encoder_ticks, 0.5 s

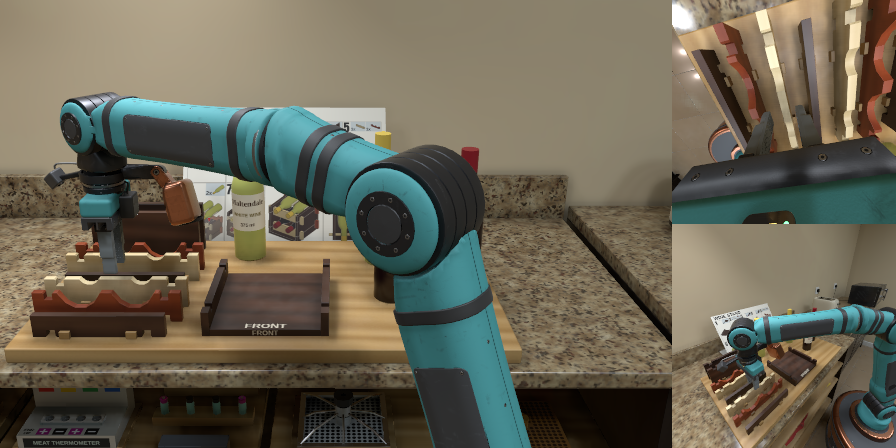R joints -43 14 79 0 87 143, 608 502 996, 0 0 -100, 98 -18 0, 32. Camera -464 342 1450, 92 -17 -36, -19 -98 0
1564,2209,2943,2047,3039,3674,32

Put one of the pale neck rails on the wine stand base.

1565,2208,2975,2049,3002,3679,32
